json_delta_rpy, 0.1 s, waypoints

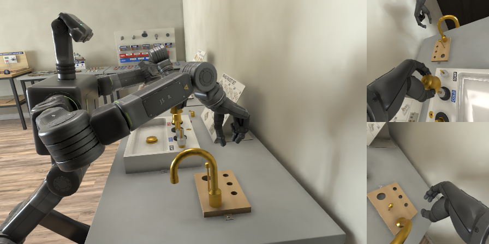R 544 -338 220, 0 1 -100, 92 39 1, 27, tips 15 26 125, 24 68 126, 6 68 125, -10 41 66, -21 39 60. L 418 26 234, 0 -1 -100, -60 80 -1, 38, tips 15 -21 124, 24 -73 125, 6 -73 125, -10 -43 56, -22 -42 51. Base. Camera 367 -1003 519, 7 94 -33, 99 -10 -6

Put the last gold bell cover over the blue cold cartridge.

{"right": {"position": {"x": 0.1, "y": -0.4, "z": 0.2}, "rotation": {"roll": -0.1, "pitch": -0.2, "yaw": 0.5}, "grip": 0.28, "thumb": {"thumb_x": -0.3, "thumb_y": -0.1, "thumb_z": 0.1}, "index": {"index_x": -0.1, "index_y": -1.5, "index_z": -0.7}, "middle": {"middle_x": 0.0, "middle_y": -0.2, "middle_z": 0.3}, "ring": {"ring_x": 0.0, "ring_y": 0.0, "ring_z": 0.1}, "little": {"little_x": 0.2, "little_y": 0.0, "little_z": 0.1}}, "left": {"position": {"x": 9.8, "y": 19.8, "z": -62.7}, "rotation": {"roll": 0.3, "pitch": -0.4, "yaw": 0.0}, "grip": 0.24, "thumb": {"thumb_x": 1.8, "thumb_y": -16.5, "thumb_z": -3.5}, "index": {"index_x": -1.0, "index_y": 8.7, "index_z": -1.5}, "middle": {"middle_x": -0.5, "middle_y": 7.6, "middle_z": -2.3}, "ring": {"ring_x": -0.1, "ring_y": -0.2, "ring_z": -0.1}, "little": {"little_x": 0.5, "little_y": 0.4, "little_z": 0.3}}, "base": {"forward": 0.0, "left": 0.1, "turn_left": 0.0}}
